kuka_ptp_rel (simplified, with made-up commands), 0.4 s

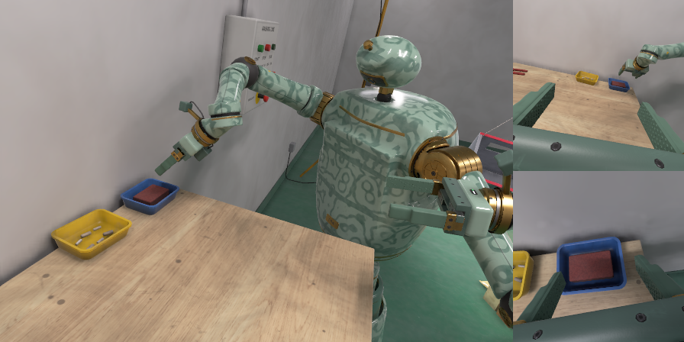R joints 120 16 -112 86 -143 107 76, 628 -148 1019, 49 -42 -76, -66 -76 0, 92. L joints 5 50 55 130 -91 84 -45, 395 355 1175, 71 -69 -13, -70 -71 -1, 110. Torso joints 270. Camera 850 684 1404, -46 -79 -40, -89 44 15

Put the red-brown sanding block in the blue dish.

R: PTP_REL {A1 6.47, A2 5.87, A3 1.89, A4 16.19, A5 0.92, A6 2.90, A7 0.80}
L: PTP_REL {A1 0.01, A2 0.02, A3 -0.05, A4 -0.03, A5 -0.01, A6 -0.03, A7 0.00}
